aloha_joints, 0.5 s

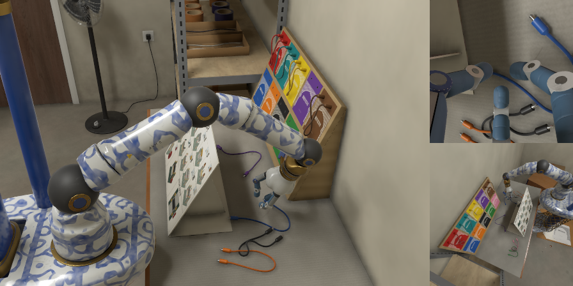R joints -21 59 -19 68 -142 -77 -148, 587 186 74, -36 31 -88, 67 -57 -48, 22, tips 0 -19 147, 16 9 147, -17 10 147. Torso joints 585. Base. Camera 330 -770 963, 9 81 -57, 99 -12 -1
[-0.365, 1.031, -0.331, 1.188, -2.476, -1.345, -2.583, 0.16, 0.000, -0.019, 0.147, 0.016, 0.009, 0.147, -0.017, 0.010, 0.147, 0.585, 0.000, 0.000, 0.000]

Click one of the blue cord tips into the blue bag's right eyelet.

[-0.425, 1.040, -0.299, 1.202, -2.694, -1.450, -2.921, 0.16, 0.000, -0.020, 0.147, 0.017, 0.009, 0.147, -0.017, 0.009, 0.147, 0.585, 0.000, 0.000, 0.000]
